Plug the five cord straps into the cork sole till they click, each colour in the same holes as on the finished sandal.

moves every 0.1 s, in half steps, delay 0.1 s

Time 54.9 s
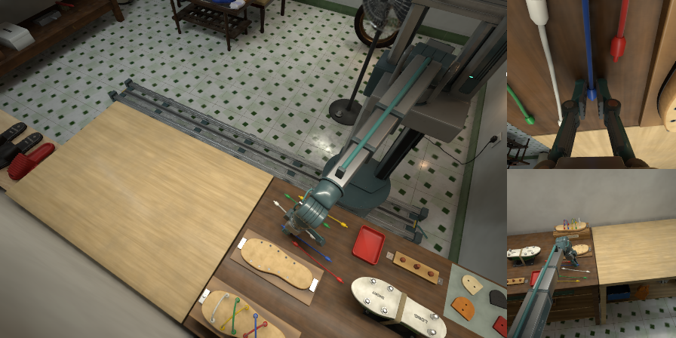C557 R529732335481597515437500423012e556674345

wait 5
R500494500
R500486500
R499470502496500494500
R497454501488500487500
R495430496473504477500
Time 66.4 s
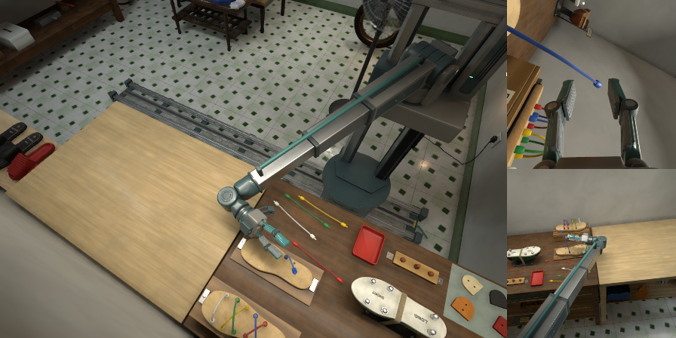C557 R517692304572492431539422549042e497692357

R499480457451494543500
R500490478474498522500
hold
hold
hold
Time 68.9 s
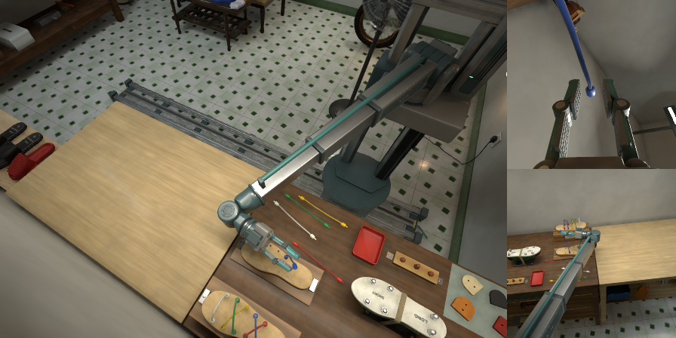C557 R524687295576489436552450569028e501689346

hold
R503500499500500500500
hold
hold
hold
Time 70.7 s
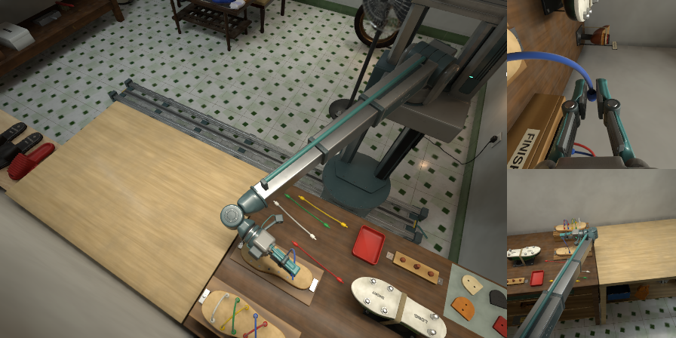C557 R525697292576517437506402480011e502683342

R498532495609528450500
R497536501608534451500
R497540507608538453500
R496546509605540455500
R496556511599540459500
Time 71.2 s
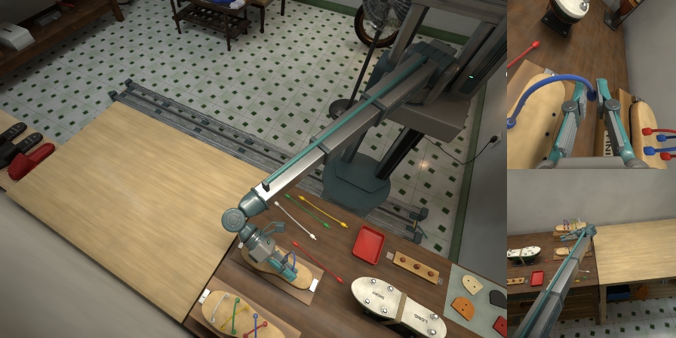C557 R524705292573538444465451421011e503680339

R496564509586538464500
R497560507558526477500
R499546504
R499526502
hold
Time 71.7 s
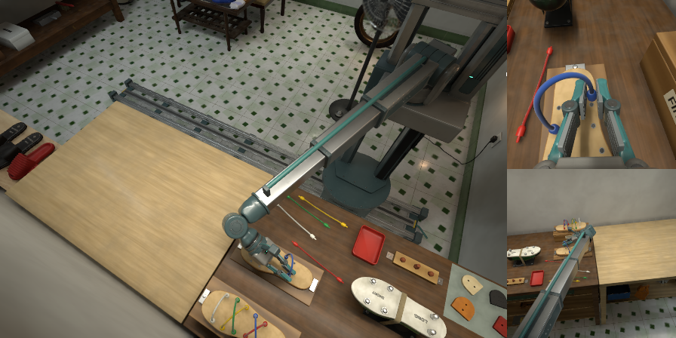C557 R524716293571550450443500418011e503685337

hold
R500500500500500500500
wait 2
R500506500499500497500
R499514502498502495500
R499518502
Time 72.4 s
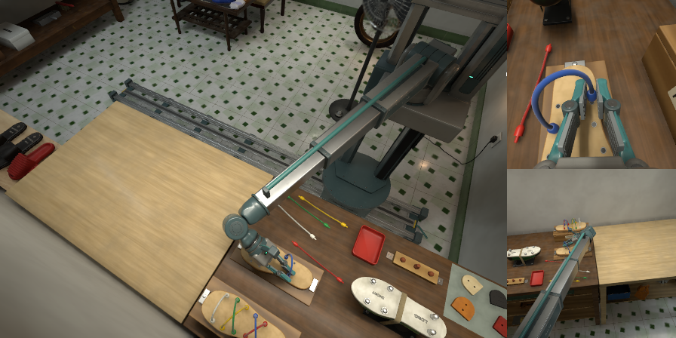C557 R524718293571549450442500418011e503686337

R499520502497500497500
R500522500
R500526500
R498532499
R498536499
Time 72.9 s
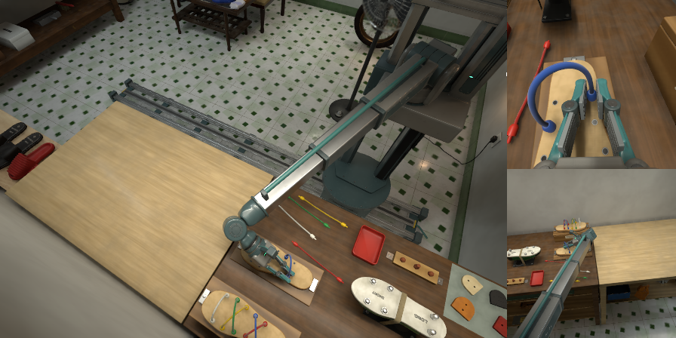C557 R524722293572547449442500418011e502691338

R498532499
hold
hold
R500512500
R500500500
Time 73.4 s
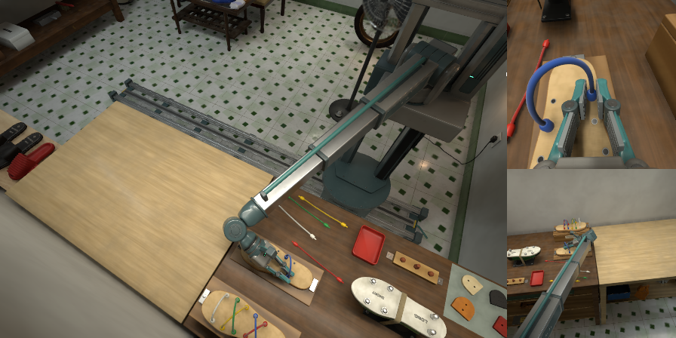C557 R524723293573545448442499418011e502693338

R500496500
hold
hold
R497498501502500501510
R497500501
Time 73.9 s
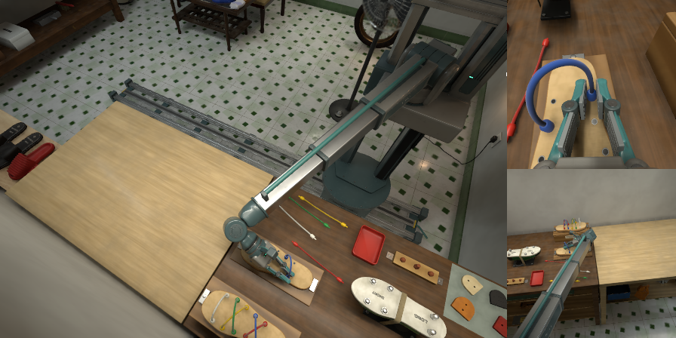C557 R524723293572547449442500418011e502691338

hold
R494498504
R476488517
R453474533
R427458556501502503500
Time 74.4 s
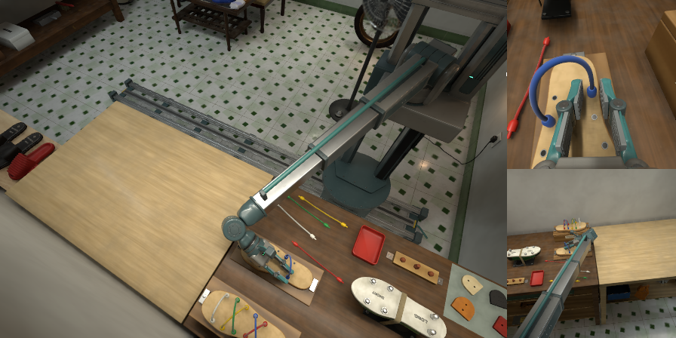C557 R520721296572548450442501418021e499690340

R420444568505502508504
R453422572519502529500
R496402567533502549500
R535392558544504564500
R553398552546506571500
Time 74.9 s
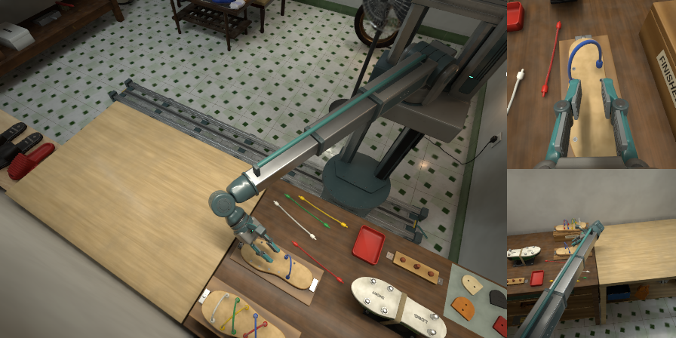C557 R513704310558570458441500419025e501663349

R557414547547508574500
R559432542546510575500
R561462536547510574500
R563494531548510572500
R562546522547508563500
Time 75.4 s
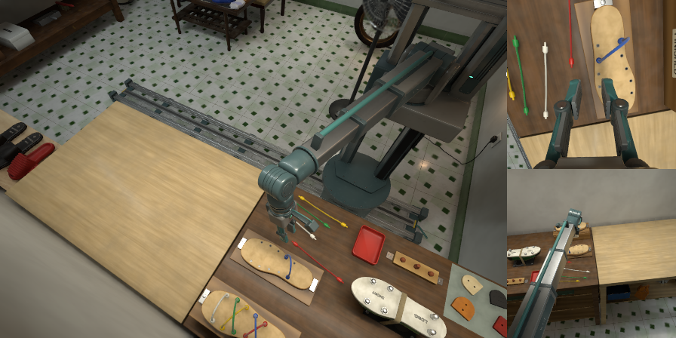C557 R526692319508599486437494423025e539638344

R560592512546508554500
R552630505540506537500
R541642499533506521500
R529626498520506510500
R518598498512504502500
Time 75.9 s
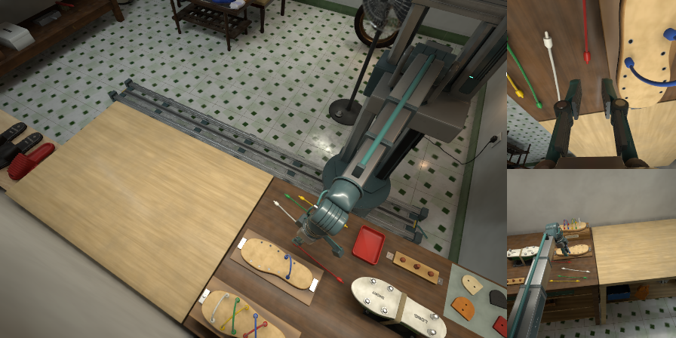C557 R536716320482597514434499425025e561660332

R509556499
hold
R500506500500500500500
hold
hold
R497518501
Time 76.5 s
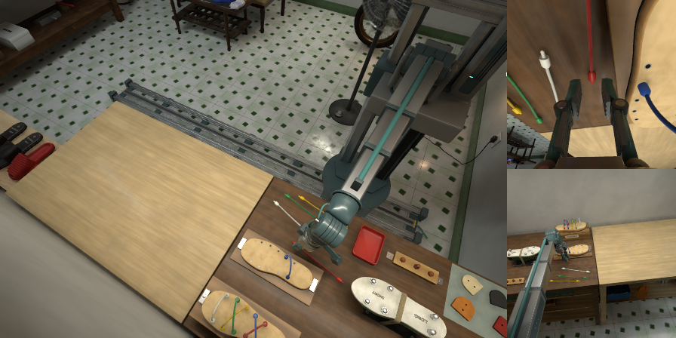C557 R537723320482597516434500425025e562666331

R496536500
R496548500
R497544501
R499532502
R500518500500500500474
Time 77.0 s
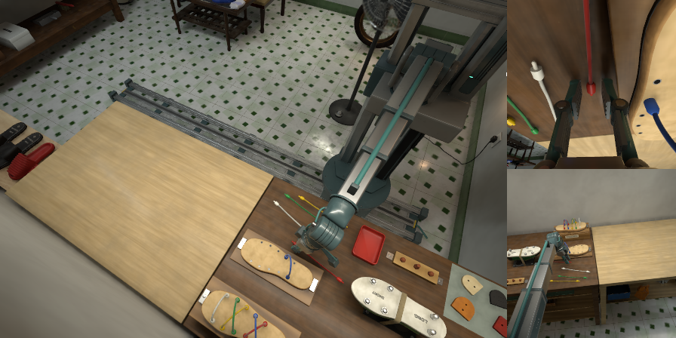C557 R537731320482597516434500425025e562673331

hold
hold
hold
R500502500
hold
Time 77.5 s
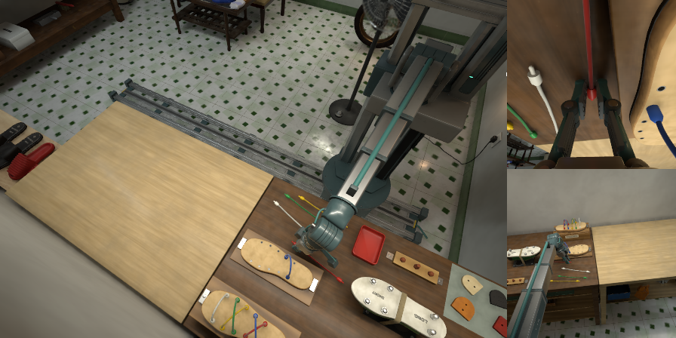C557 R537732320482597516434500425012e562674331

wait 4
R500500500
R500494500
R500484500498500499500
R499464502492500493500
R499440504484502485500
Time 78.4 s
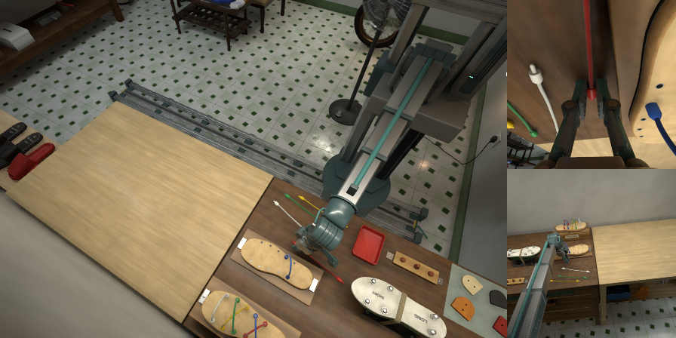C557 R537730320483597515434500425012e561672332

R506412513469508482500
R516394521455518483500
R523394524438530489500
R523410519427542496500
R516434508420550495500
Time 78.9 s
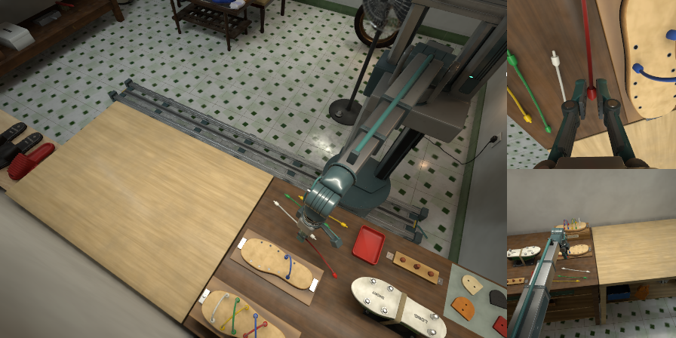C557 R539710323492598482423483439012e561654352

R508452497419552493500
R498468484420554486500
R490482475419556482500
R483496466419558478500
R478506457420562474500
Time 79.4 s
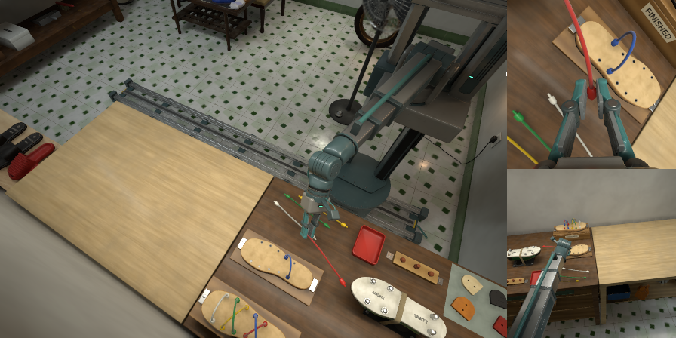C557 R539703320483573434405470491012e567660375

R471518446422564468500
R470530439427564466500
R471550442444552472500
R474566451464536482500
R482566463482518491500
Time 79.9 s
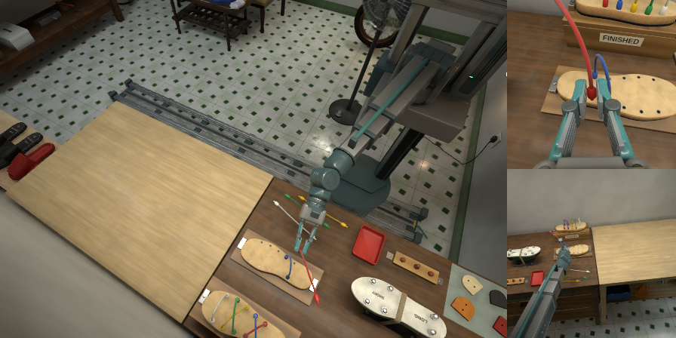C557 R533710309463542417408497540012e572681373

R488556474
R494534487
hold
hold
hold
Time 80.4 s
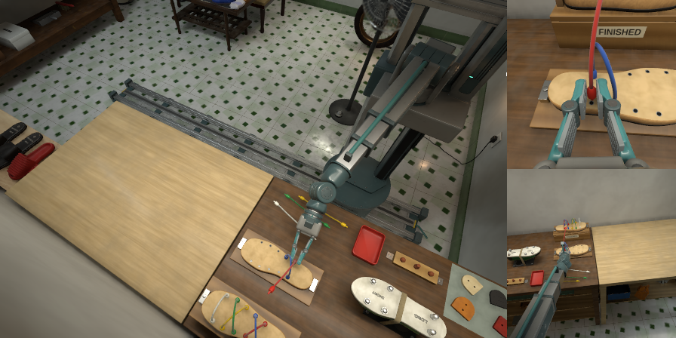C557 R532717305461540417410500543012e571688370

hold
hold
hold
hold
hold
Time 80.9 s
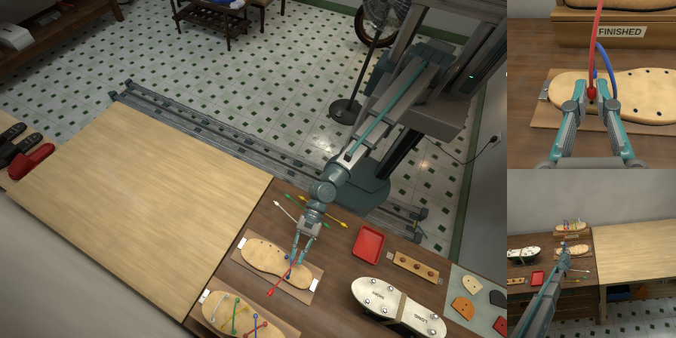C557 R532717305461540417410500543012e571688370

hold
hold
hold
hold
hold
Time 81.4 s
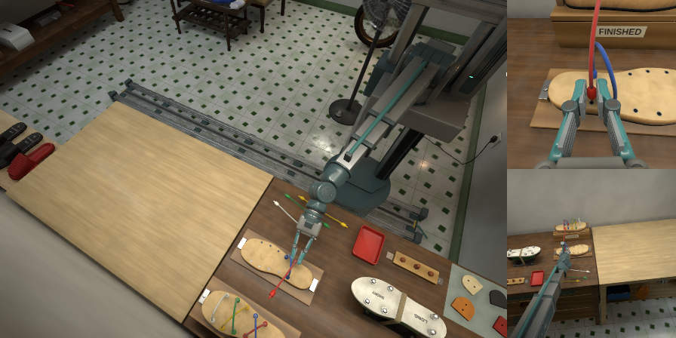C557 R532717305461540417409500543012e571688370

hold
hold
hold
hold
hold
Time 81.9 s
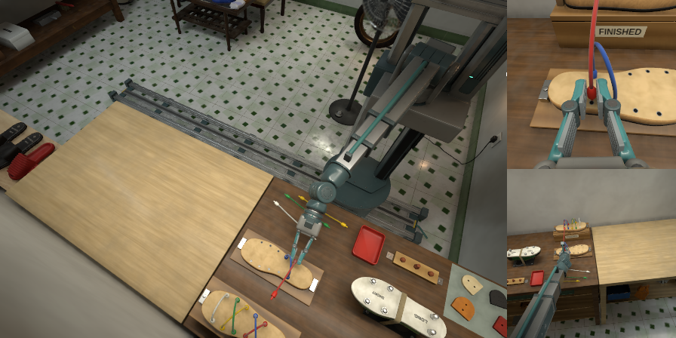C557 R532717305461540417409500543012e571688370

hold
hold
hold
hold
hold
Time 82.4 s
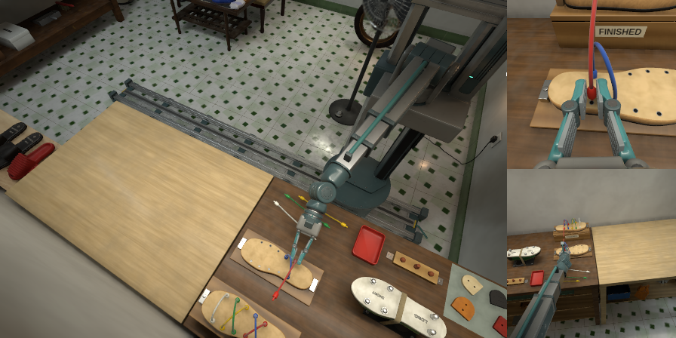C557 R532717305461540417409500543012e571688370

hold
hold
hold
hold
hold
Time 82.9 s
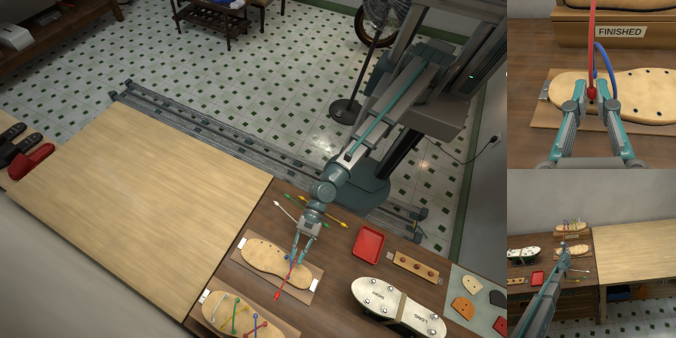C557 R532717305461540417409500543012e571688370

hold
hold
hold
hold
hold
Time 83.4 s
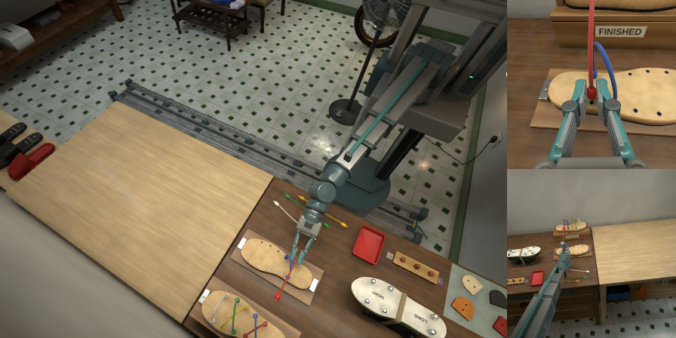C557 R532717305461540417409500543012e571688370

hold
hold
R502504501490500503500
R504510501482500508500
R505514504477500510500
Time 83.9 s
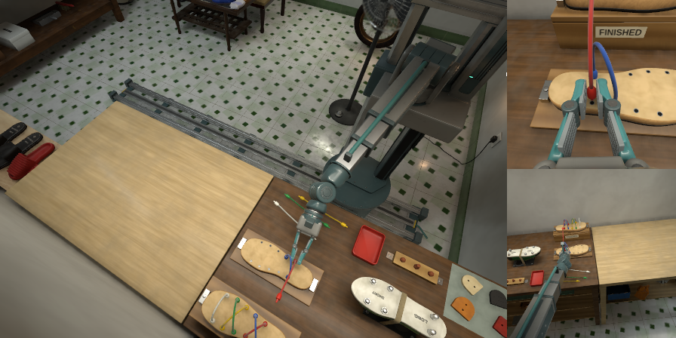C557 R532718305461536415409500542012e571690371

R502512505476502512500
R500510504482502508500
R499510502
R500510500495500502500
R500510500
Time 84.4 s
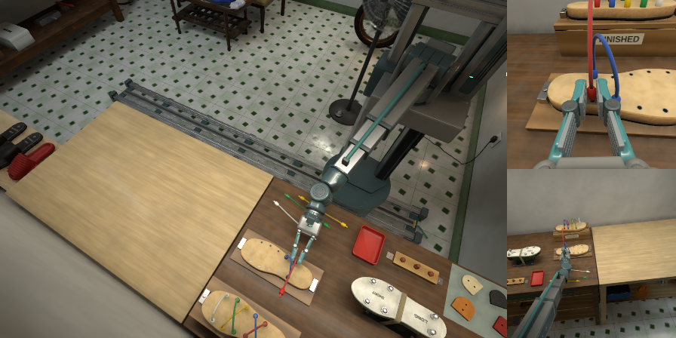C557 R532720306458524412410500543012e573698373

R500516500
R500522500
R500530500
R500536500
R500534500
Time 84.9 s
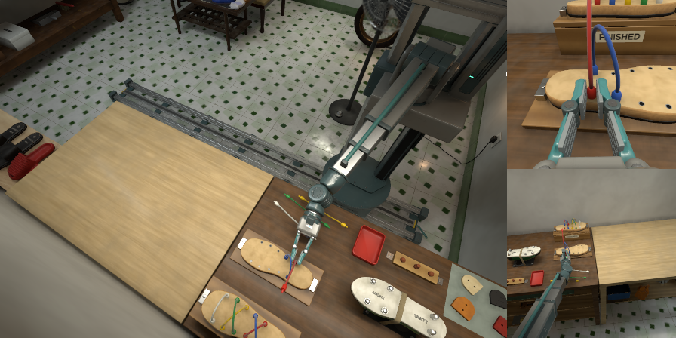C557 R532723306458521412410500543012e572702373

R500528500
hold
hold
hold
hold
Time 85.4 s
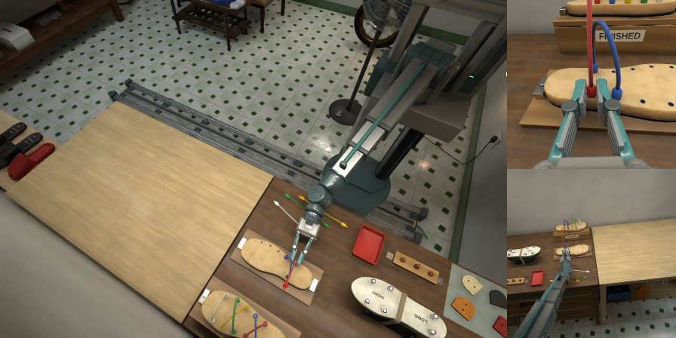C557 R532724306458520411410500543012e572704373

hold
hold
R500510500510500495500
R500498500513500494500
R500496500
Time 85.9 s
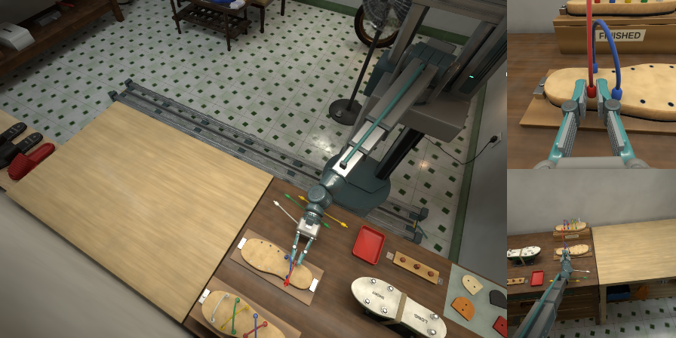C557 R532724306459523412410500543012e572702373

R500496500
hold
hold
hold
hold
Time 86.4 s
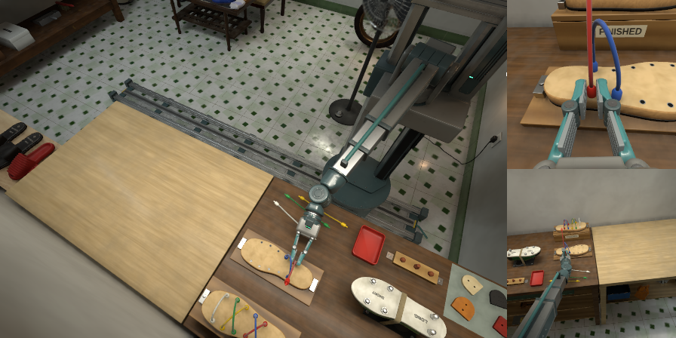C557 R532724306459526413410500543011e572700373

hold
hold
hold
hold
hold
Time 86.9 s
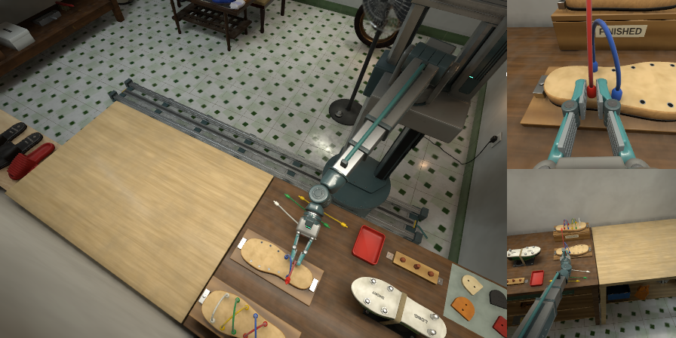C557 R532724306459526413410500543011e572700373

R500500500500500500510
R500500500500500500506
hold
R502500505
R510490523499500502500
